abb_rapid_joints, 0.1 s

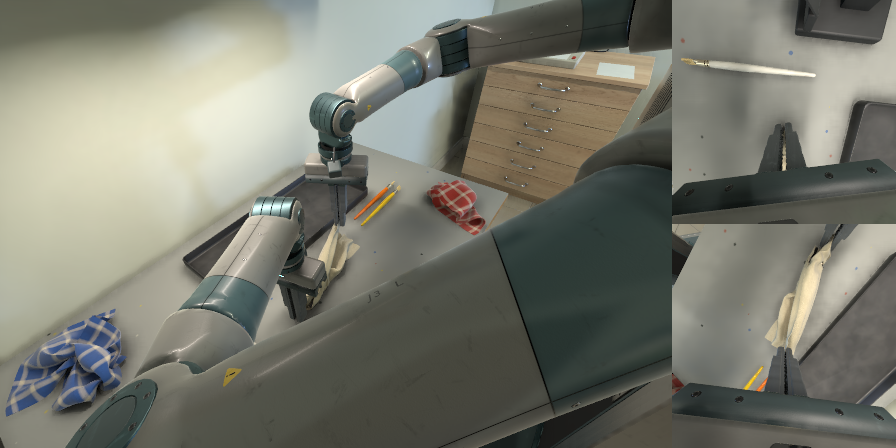R joints 75 5 -94 86 -105 84 -36, 561 83 864, -1 0 -100, 88 48 -1, 2. L joints 57 54 -84 111 64 -78 -17, 506 304 794, 0 1 -100, 97 24 0, 6. Torso joints 774. Base. Camera 194 531 1378, 48 -56 -67, -79 -61 -5
T_ROB_R: MoveAbsJ [74.5,5.1,-94.2,86.1,-104.9,83.6,-36.0], vmax, fine, tool0;
T_ROB_R: g_MoveTo 1.8;
T_ROB_L: MoveAbsJ [57.2,53.6,-84.0,110.8,63.8,-78.1,-16.9], vmax, fine, tool0;
T_ROB_L: g_MoveTo 6.1;
Set_torso [773.8];
Set_base [0.0,0.0,0.0];

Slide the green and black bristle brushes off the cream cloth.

T_ROB_R: MoveAbsJ [74.5,4.3,-93.4,81.7,-105.2,83.1,-32.9], vmax, fine, tool0;
T_ROB_R: g_MoveTo 0.0;
T_ROB_L: g_MoveTo 7.4;
Set_base [0.0,-0.2,0.0];
